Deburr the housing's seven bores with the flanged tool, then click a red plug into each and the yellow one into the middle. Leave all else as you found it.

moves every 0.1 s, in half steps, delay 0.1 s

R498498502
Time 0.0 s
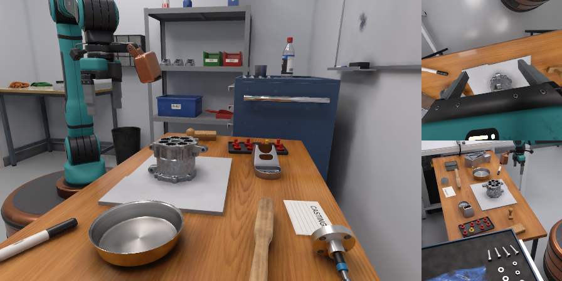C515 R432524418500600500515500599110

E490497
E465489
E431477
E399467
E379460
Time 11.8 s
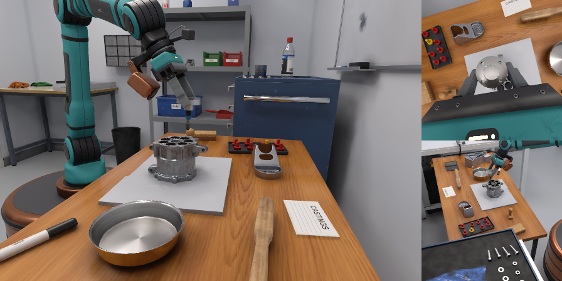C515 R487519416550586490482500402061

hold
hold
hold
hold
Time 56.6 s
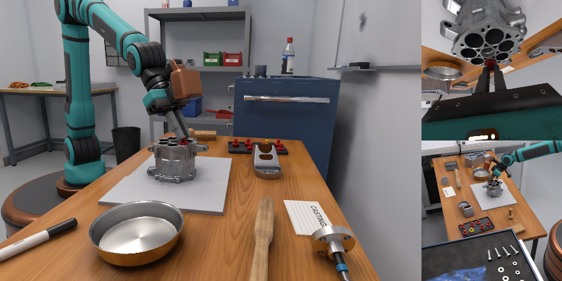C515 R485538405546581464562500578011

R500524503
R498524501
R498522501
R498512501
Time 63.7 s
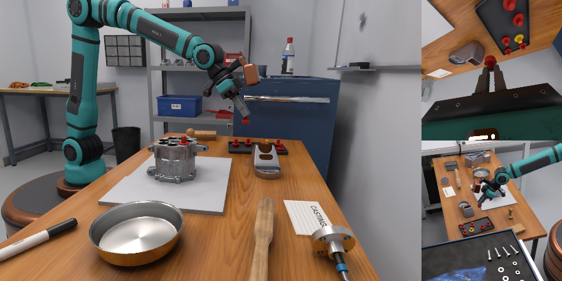C515 R530531462556581481532500595011

R398460382500496500500
R389480374
R384494369
R383496367498498501500
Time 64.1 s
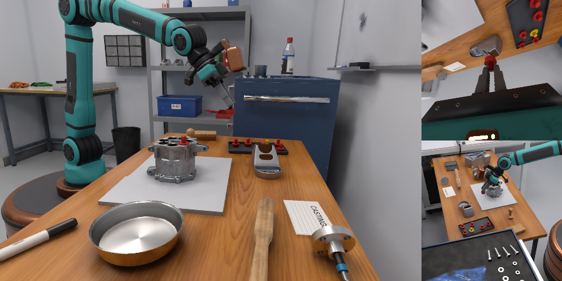C515 R515523444557581483530500595011

R381496365498496501500
R382500367
R386508371
R394518381500498500500
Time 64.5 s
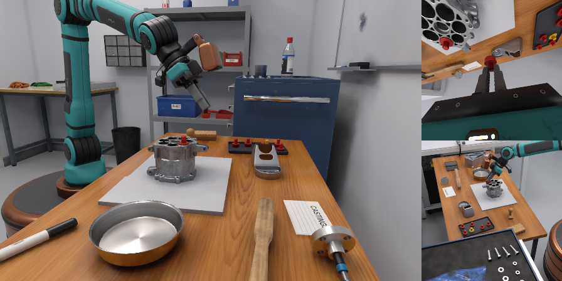C515 R496522423557581484528500596011

R413530402
R433538426
R458536456
R477530477499500502500
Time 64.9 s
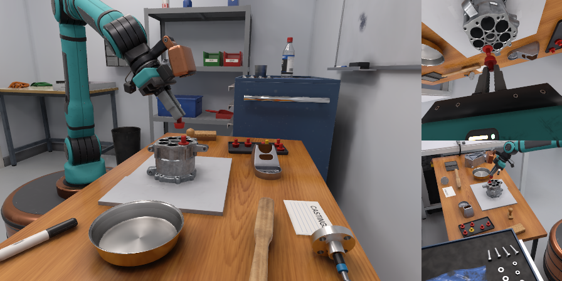C515 R481526406558580485527499596011

hold
hold
hold
hold
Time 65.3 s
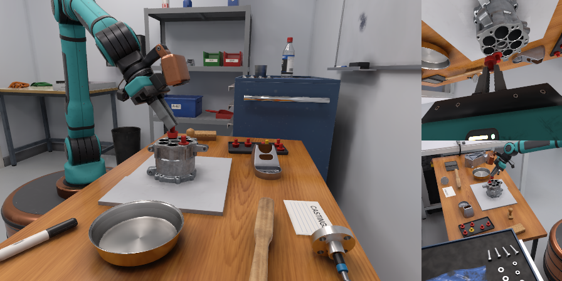C515 R479531403557581484527500596011

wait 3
R499506502
R499514502
R499520502
R499522502
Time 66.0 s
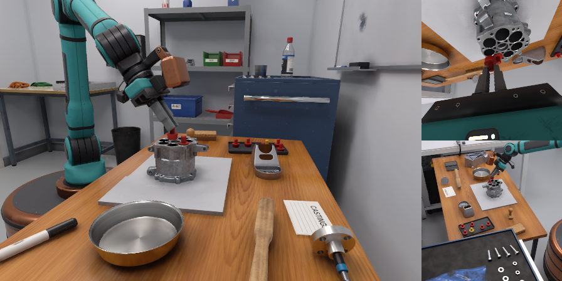C515 R479532403557581484527500596011

R499522502
R499522502
R499524502
R499524502
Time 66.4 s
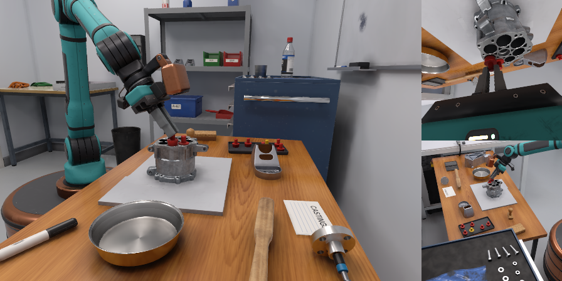C515 R479536403557581484527500596011

R499522502
R499520502
R499522502
R499526502
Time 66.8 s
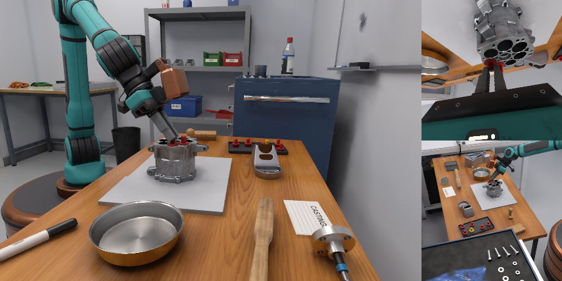C515 R479538403558580484527500596011

hold
R498522501
R498512501
R498502501
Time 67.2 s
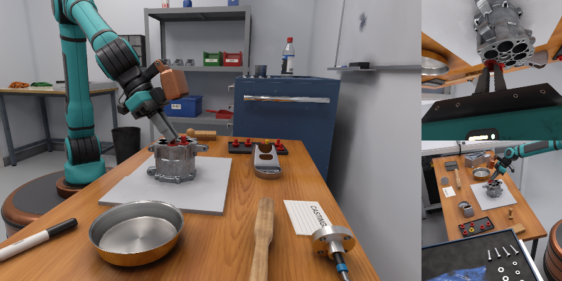C515 R479539403558580484527500596011

R499500502
hold
hold
hold
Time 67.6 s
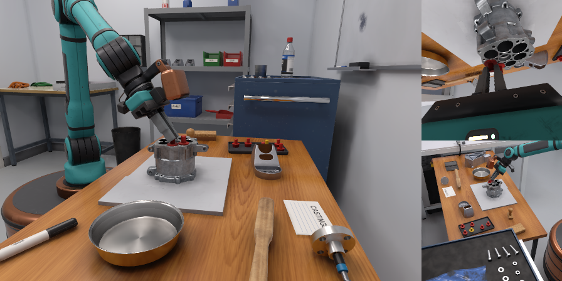C515 R479539403557581484527500596011

R499496502500500500500
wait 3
R499496502500500500510
R499496502500500500507
hold
hold
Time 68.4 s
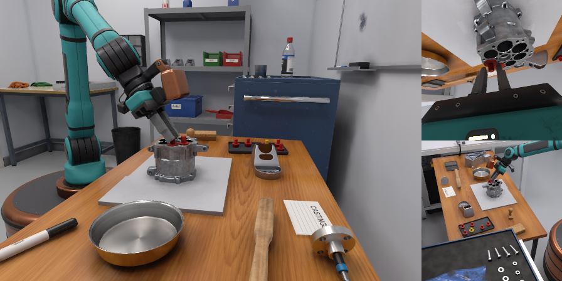C515 R479539403557581485527499596018

R498494501
R498490501
R498480501
R501466502
R505454511
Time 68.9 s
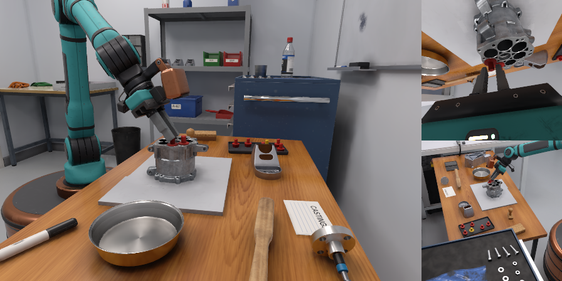C515 R479538403557581485527499596018

R514446527
R525450551498500501503
R542460582
R555474607
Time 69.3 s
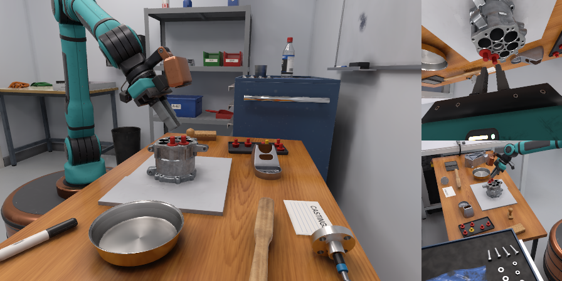C515 R480532405557581484527500596018

R567486629500500500500
R574492639
R579496646502502499500
R579496648502502499504
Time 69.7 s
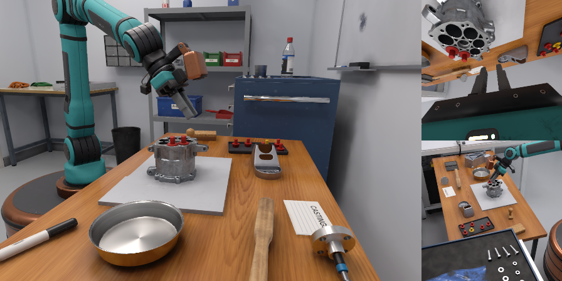C515 R490528424557581484527500596021

R578496650
R577500648500500500500
R576510644
R573526639500500500500
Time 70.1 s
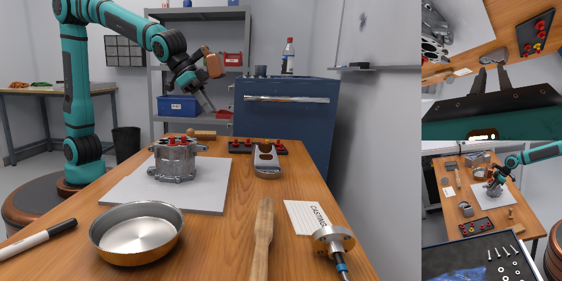C515 R503528447556581483528500596025

R568548630
R563570621
R558588608502500499500
R551596593
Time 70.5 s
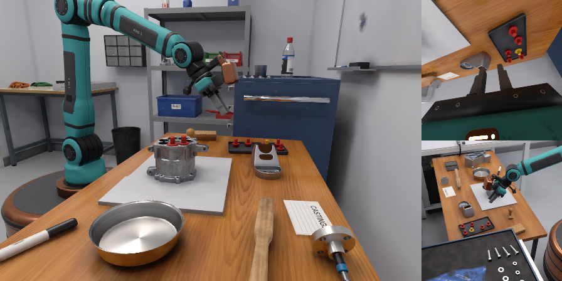C515 R515534468556581483529501596025

R540588576
R527570555
R515548535
R507528517
